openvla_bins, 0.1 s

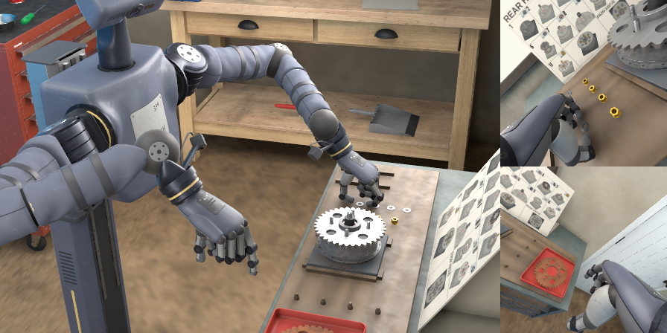R -39 159 1229, 4 88 48, 91 17 -39, 56, tips 15 -1 125, 15 95 126, 6 44 74, -10 40 65, -22 39 59. L 270 95 1806, 3 88 48, -90 -19 40, 17, tips 17 -24 106, 17 -70 108, 6 -43 74, -10 -40 66, -21 -39 60. Base. Camera 1826, -4 -88 -48

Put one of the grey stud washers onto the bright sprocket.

128 128 128 128 128 128 149 128 128 128 128 128 128 128 128 128 128 128 128 128 128 128 128 128 128 128 128 128 46 128 128 128 128 128 128 128 128 128 128 128 128 128 128 128 128 128 128
